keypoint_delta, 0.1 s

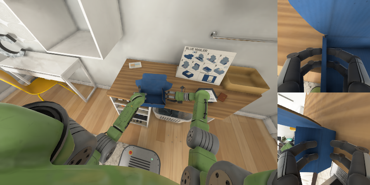R 215 666 438, -72 57 39, 64 76 7, 30, tips 18 -23 130, 18 23 130, -18 23 131, -18 -22 130. L -7 696 483, 8 74 67, 99 0 -11, 4, tips 19 11 130, 18 -10 130, -18 -10 130, -18 11 130. Base. Camera 729, -3 81 59, 100 3 0

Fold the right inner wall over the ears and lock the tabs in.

R478492499512512508510501508t500500501i500500500m500500500r500499501 L500500500495499501504499500t500489493i501520486m500520486r500480486 B500500500
